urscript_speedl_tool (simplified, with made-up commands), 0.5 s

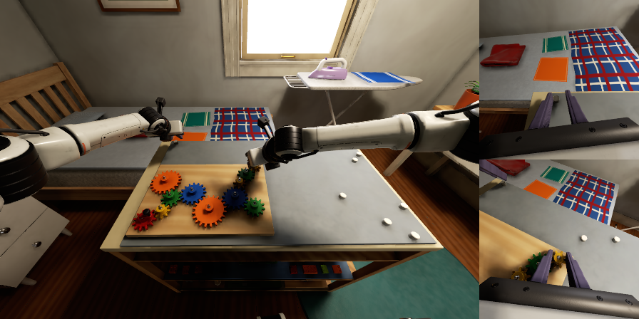R 60 429 436, -20 81 56, 94 0 34, 33. L -297 431 616, -10 72 69, 99 0 15, 33. Base. Camera 490, 0 68 73, 100 0 0

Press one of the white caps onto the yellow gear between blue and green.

right: speedl(in_tool([0.029, 0.018, -0.047, 0.00, -0.01, 0.01]), a=5)
right: rq_move(189)
left: speedl(in_tool([0.000, 0.000, 0.000, 0.00, 0.00, 0.00]), a=5)
left: rq_move(189)
set_base([0.000, 0.000, 0.000])
